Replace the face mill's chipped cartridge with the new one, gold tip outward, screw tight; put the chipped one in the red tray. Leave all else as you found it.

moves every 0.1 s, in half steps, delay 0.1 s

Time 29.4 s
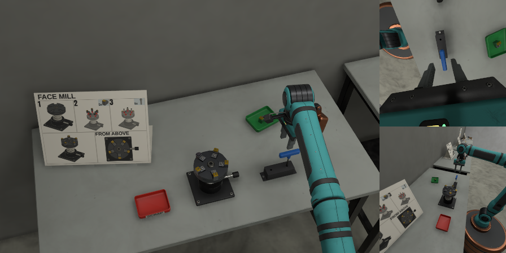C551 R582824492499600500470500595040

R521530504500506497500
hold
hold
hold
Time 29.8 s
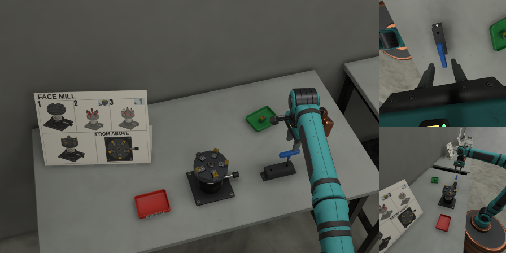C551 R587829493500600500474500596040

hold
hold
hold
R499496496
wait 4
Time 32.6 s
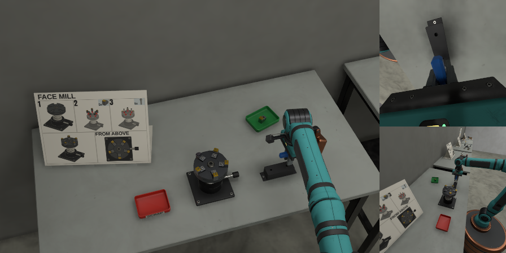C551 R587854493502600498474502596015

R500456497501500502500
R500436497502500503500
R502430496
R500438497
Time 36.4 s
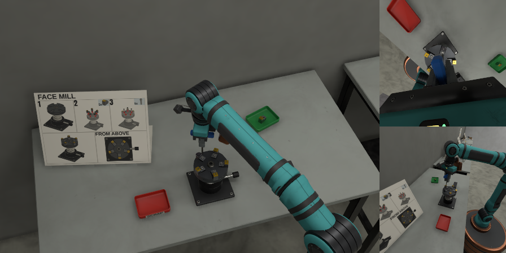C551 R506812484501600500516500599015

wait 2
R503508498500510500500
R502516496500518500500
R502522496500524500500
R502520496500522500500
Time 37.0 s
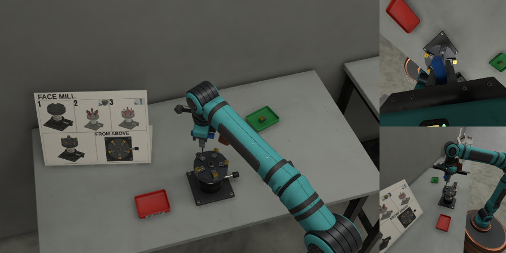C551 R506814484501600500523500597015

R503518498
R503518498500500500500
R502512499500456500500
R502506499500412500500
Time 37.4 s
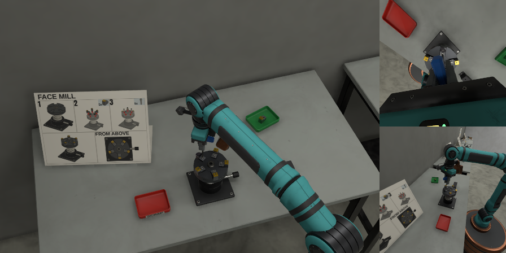C551 R506817484500600500528500596015

R502500499500378500500
R502500499500366500500
R503500498501362502500
R503500498501362502500
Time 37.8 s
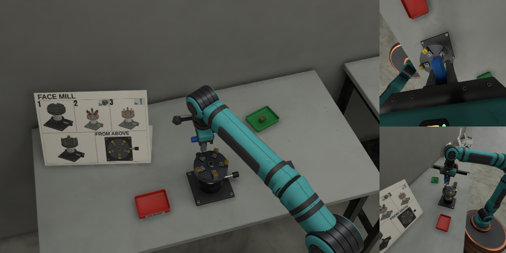C551 R506818484500600500472500596015

R502500496500362500500
R500500497500362500500
R500500497500360500500
R500500497498360501500
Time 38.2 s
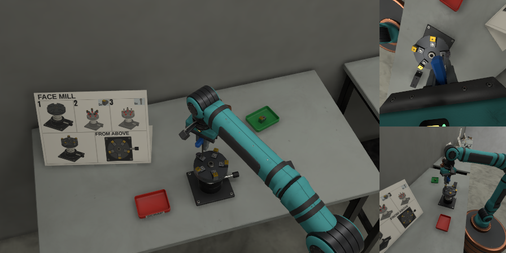C551 R506818484500600501411500547015

R502500496498360501500
R502500496500362500500
R502500496500362500500
R502500496498362501500
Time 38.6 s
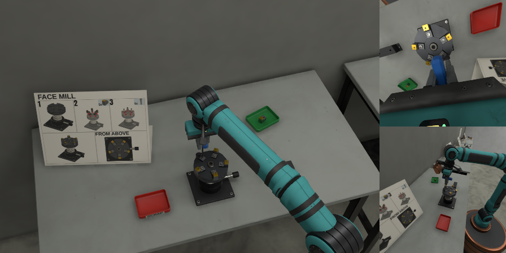C551 R506818484500600500405500468015

R503500498497362500500
R503500498497362500500
R502500496500362500500
R502500496500360500500
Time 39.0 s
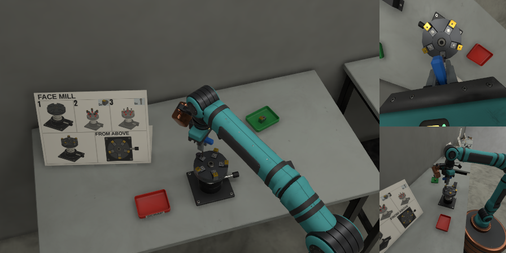C551 R505818484499600500457500410015

R502500496500360500500
R503500498499362498500
R503500498499362498500
R503500498499362498500
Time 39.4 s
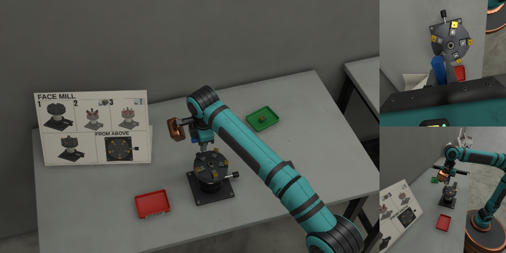C551 R505818484499600500536500407015

R503500498499362498500
R503500498500362500500
R503500498500362500500
R503500498502360499500
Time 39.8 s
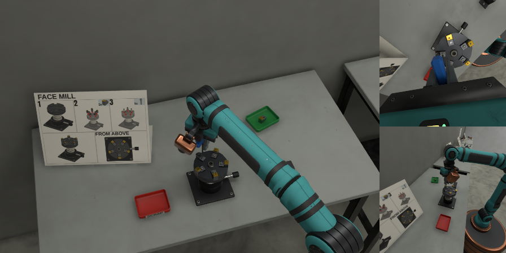C551 R506818484499600499596500471015

R503500498502362499500
R503494498502392499500
R502486499
R502484499502508499500
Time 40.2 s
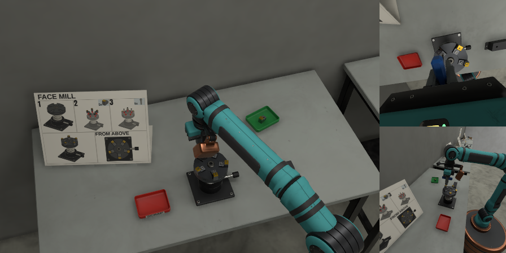C551 R506817484500600500593501537015

R502484499502570499500
R500492497502614499500
R500496497500632500500
R500498497500636500500
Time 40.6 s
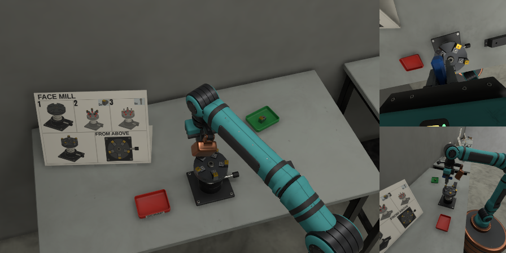C551 R506816484501600500600499504015

R503498498500638500500
R503498498500638500500
R503498498501638502500
R502496499501638502500
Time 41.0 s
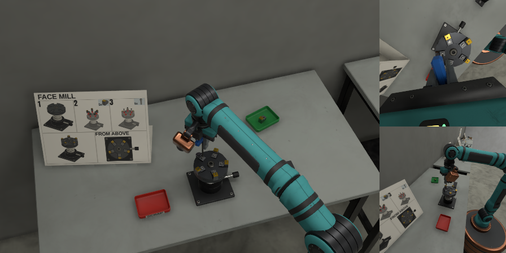C551 R506816484501600499579499439015

R502496499501638502500
R502496499500638500500
R502498499500638500500
R503498498502638499500
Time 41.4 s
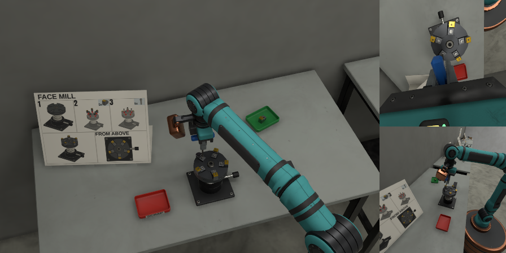C551 R506816484500600499510499400015

R503498498502638499500
R503496498502638499500
R503496498500638500500
R502496499500636500500
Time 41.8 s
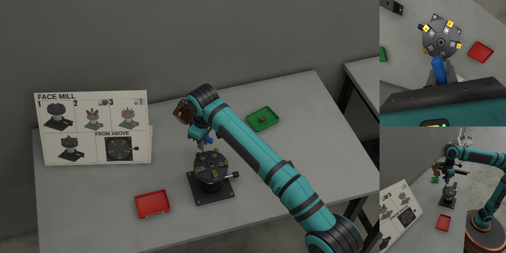C551 R506816484500600500435500424015

R502498496502636499500
R502498496502638499500
R502498496502638499500
R503496498500638500500
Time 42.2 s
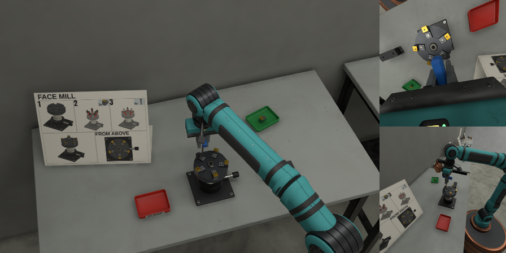C551 R506816484500600500400500494015

R502496499500638500500
R502496499500638500500
R502498496500638500500
R502498496500638500500
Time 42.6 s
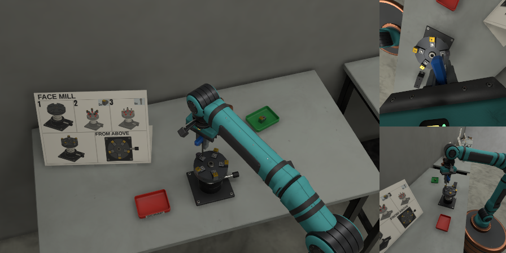C551 R506816484500600500427500569015

R502498496500638500500
R500496497499620498500
R502496499499580498500
hold
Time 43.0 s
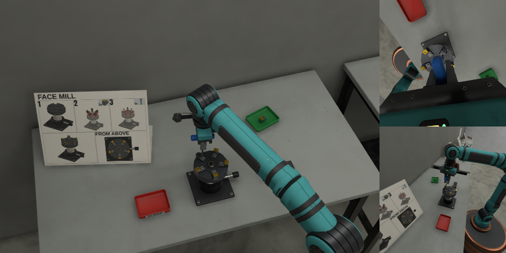C551 R506816484500600500498500600015

R503498498
hold
hold
R500506497501500502500
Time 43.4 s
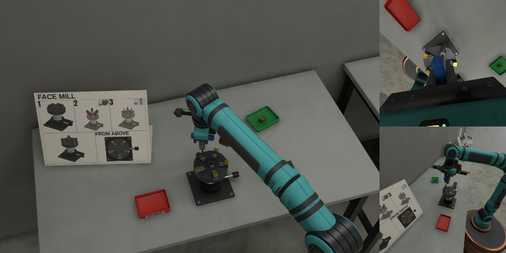C551 R506816484501600500514500599015

R502512499501494502500
R502512499501456502500
R503504498500412500500
R502500499500378500500
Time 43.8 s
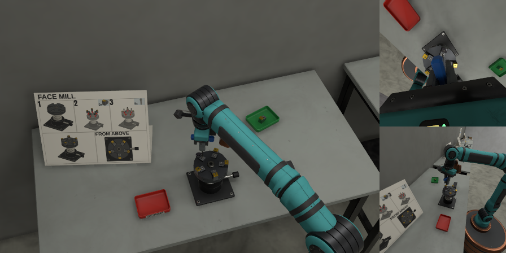C551 R506818484500600500502500600015

R502500499500366500500
R502500499500362500500
R502500499501362502500
R502500499501360502500
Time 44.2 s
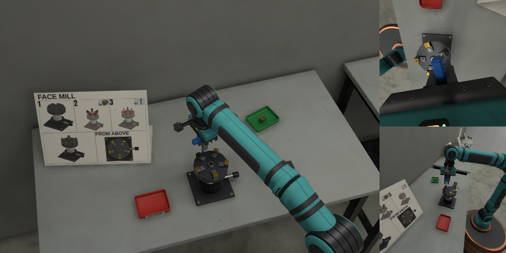C551 R506817484500600500440500580015

R500500497501360502500
R500500497500360500500
R500500497500362500500
R500500497500362500500
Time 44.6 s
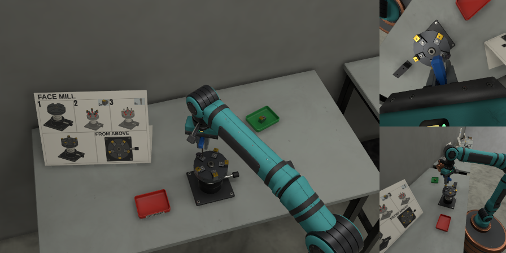C551 R506817484500600500400500501015

R500500497500362503500
R502500496500362503500
R502500496498362501500
R500500497498360501500
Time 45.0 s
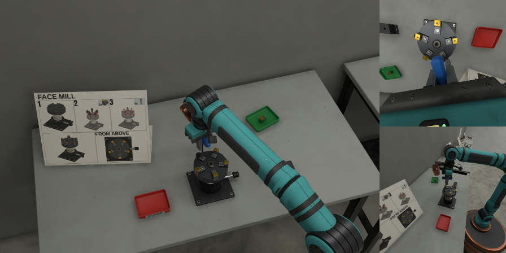C551 R506817484500600500423500436015

R500500497498360501500
R502500496498360501500
R502500496498362501500
R502500496498362501500
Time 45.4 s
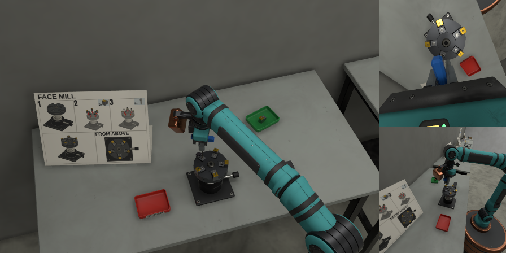C551 R505817484500600500494500400015

R502500496498362501500
R503500498498360501500
R503500498500360500500
R503500498499360498500
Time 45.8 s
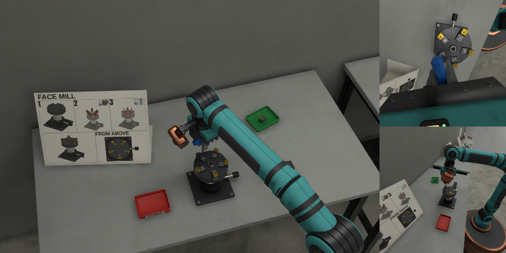C551 R506817484500600500568500427015

R502500496499362498500
R503500498499362498500
R503500498500362500500
R503494498500388500500
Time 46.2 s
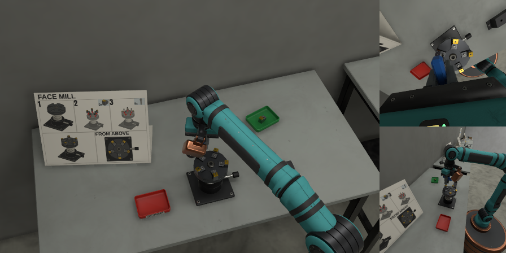C551 R506817484500600500600500499015

R503486498
R500484497499500498500
R500484497502564499500
R500492497502610499500
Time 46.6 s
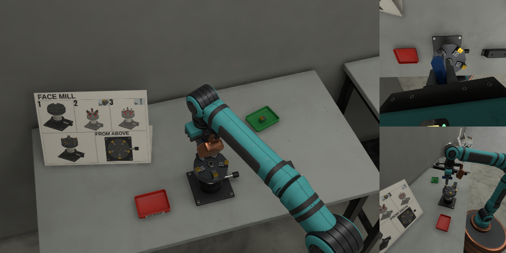C551 R506816484500600500592500540015

R502496499500632500500
R503498498500636500500
R502498499501638502500
R500498497501638502500
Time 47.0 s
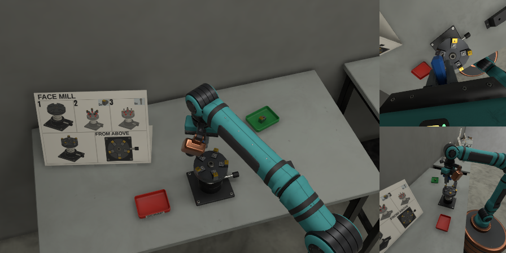C551 R506816484501600499594499467015

R500496497501638502500
R503496498500638500500
R502496499500638500500
R502498499500638500500
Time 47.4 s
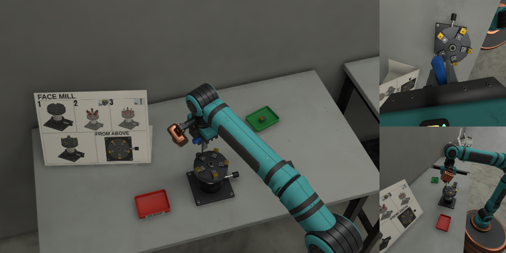C551 R505815484500600499541499409015

R502498499502636499500
R503498498502638499500
R503496498502638499500
R503496498501638502500
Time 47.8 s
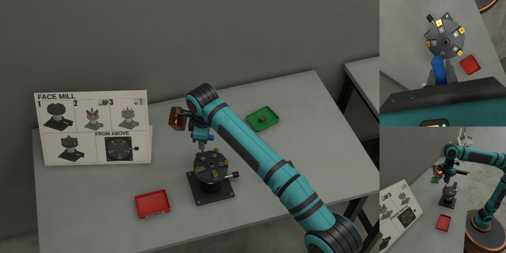C551 R505816484500600500472500404015

R503496498501638502500
R503498498500638500500
R502498499502638499500
R502498499500638497500
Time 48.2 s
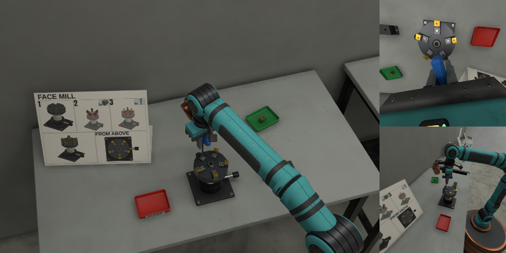C551 R506815484499600500411499454015

R503498498502638499500
R502496496500638500500
R502496496500638500500
R502496496500636500500
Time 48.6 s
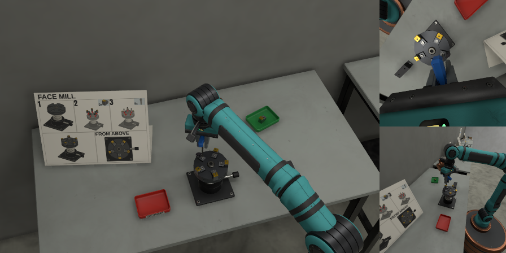C551 R506816484500600500405500533015

R503498498500636500500
R503498498500638500500
R503498498500638500500
R500498497500626500500
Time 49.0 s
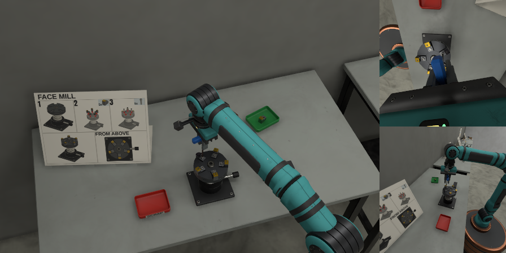C551 R506816484500600501458499591015

R500496497500584500500
hold
hold
R503498498500502500500
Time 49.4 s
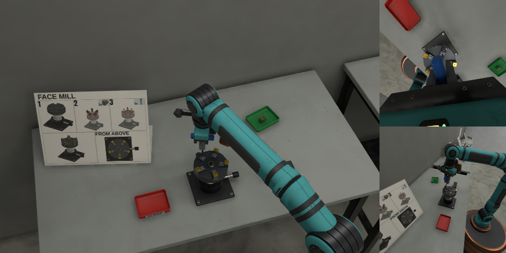C551 R506815484500600501513499599015

hold
R503498498500502500500
hold
hold
R500506497
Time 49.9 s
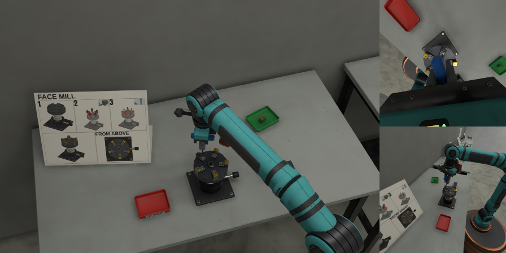C551 R506816484500600500515500599015

R500512497500492500500
R500512497500456500500
R502504499500412500500
R502500499500378500500
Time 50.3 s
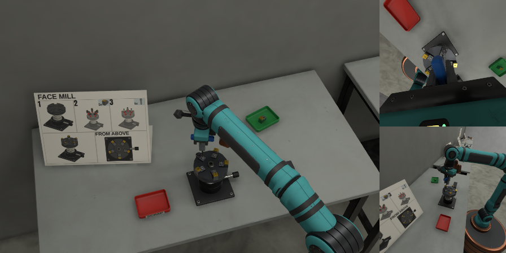C551 R506817484500600500509500600015

R502500499500364500500
R502500499500362500500
R502500499501362502500
R500500497501362502500
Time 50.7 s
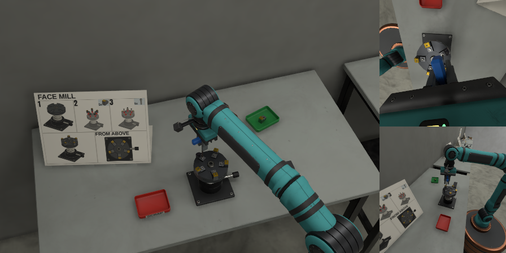C551 R506817484501600500432500573015

R500500497501360502500
R500500497500360500500
R500500497498360501500
R500500497498362501500
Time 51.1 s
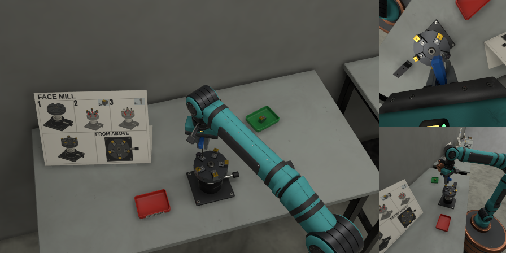C551 R506817484501600501401500511015

R502500496498362501500
R502500496500362503500
R502500496498362501500
R502500496498362501500
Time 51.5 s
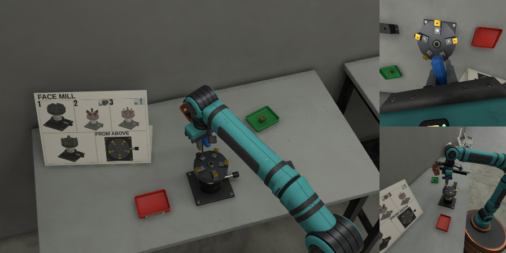C551 R505817484500600501423501436015

R500500497498360501500
R502500496498360501500
R503500498498360501500
R503500498498362501500
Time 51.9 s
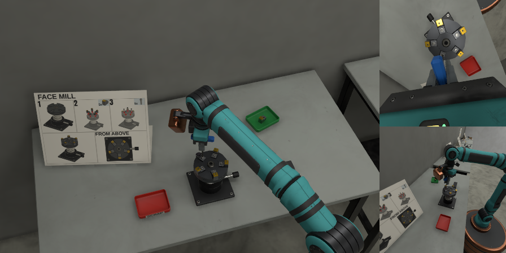C551 R505817484500600501494501400015

R503500498497362500500
R502500496499362498500
R502500496499362498500
R502500496500360500500
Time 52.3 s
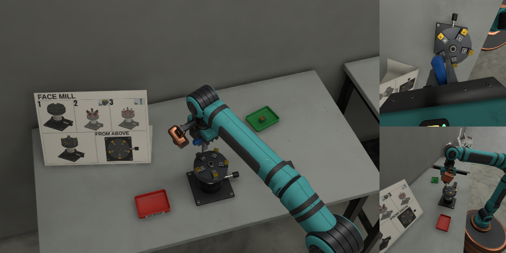C551 R506817484500600500568500427015

R503500498498360501500
R503500498498360501500
R502500499499362498500
R502494499499390498500
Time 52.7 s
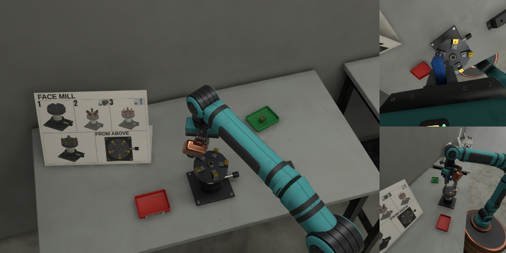C551 R506817484499600500600501509015

R502486499502434499500
R503484498500500500500
R502484496503564500500
R502492496500610500500
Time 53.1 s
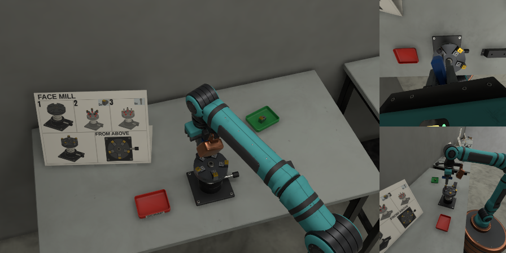C551 R506816484500600500592500540015

R500496497500632500500
R502498499500636500500
R502498499500638500500
R500496497500638500500
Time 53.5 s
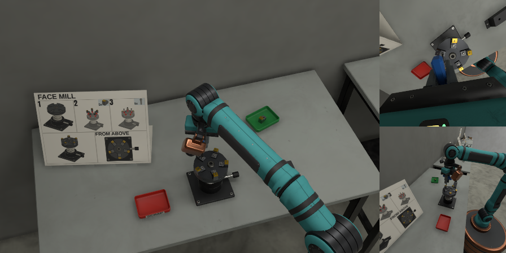C551 R506815484500600499597499477015

R500496497501638502500
R500496497503638500500
R503498498502638499500
R503498498500638500500
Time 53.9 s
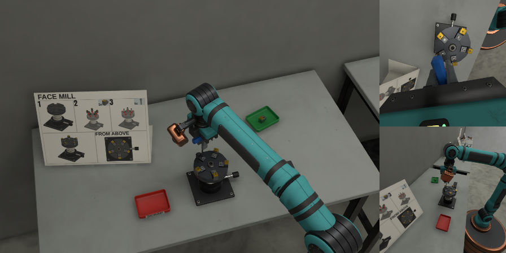C551 R505815484500600499550500414015

R503498498500638500500
R502496499501638502500
R502496499502638499500
R502496499502638499500
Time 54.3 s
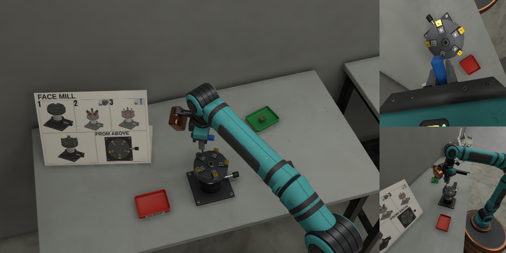C551 R505815484499600500462499407015

R503498498502638499500
R503498498500636500500
R503498498500636500500
R502496499500638500500
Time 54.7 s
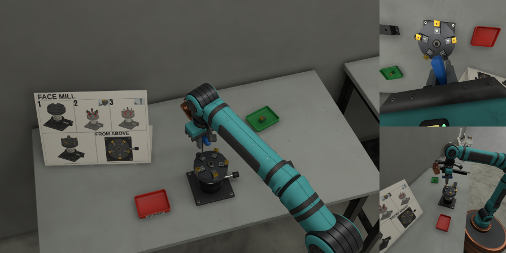C551 R506815484500600500411500454015

R500496497502638499500
R502496496502638499500
R502498496502638499500
R503498498500638500500
